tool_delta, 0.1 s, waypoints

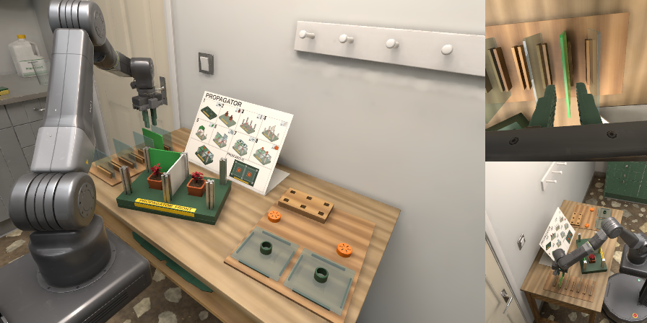R -363 457 1088, 0 100 0, 59 0 81, 24. Base. Camera 600, 2 50 87, 100 -4 0

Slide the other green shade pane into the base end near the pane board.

R495502557500501500500 B500500500
